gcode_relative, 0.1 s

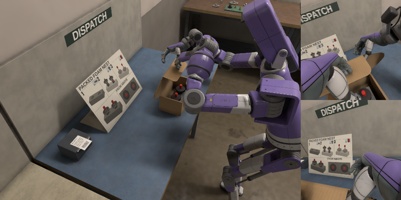R 617 -98 1070, 0 70 -71, 100 0 0, 61, tips 15 8 124, 21 84 125, 4 84 125, -12 86 121. L 494 -37 1108, 1 -26 -97, -100 0 -1, 60, tips 15 -9 125, 21 -84 125, 5 -85 126, -12 -83 121. Base. Camera 232 1042 1840, 30 -68 -67, -91 -41 0

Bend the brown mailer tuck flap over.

T1 G91 G1 X0.0 Y0.0 Z0.0 A0.0 B0.0 C0.0 S43.7
T1 M100 (thumb) 0.2 1.6 0.2
T2 G91 G1 X0.0 Y0.0 Z-0.7 A0.0 B0.0 C0.0 S59.2
T2 M100 (middle) -0.3 0.9 -0.2
T2 M100 (ring) 0.4 -1.0 0.0
